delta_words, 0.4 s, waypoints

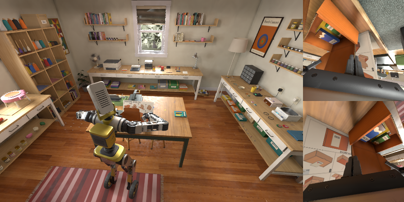R -110 1086 1209, -48 69 54, -72 3 -69, 2. L -392 1086 1240, 59 69 43, -56 -3 83, 2. Base. Camera 1234, 0 56 83, 100 0 0

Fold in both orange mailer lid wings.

R left 16 down 2 near 10 tipaway 1 cw 20 tipleft 1 open 1 L right 12 down 2 near 11 ccw 20 tipright 1 open 1 B500500500
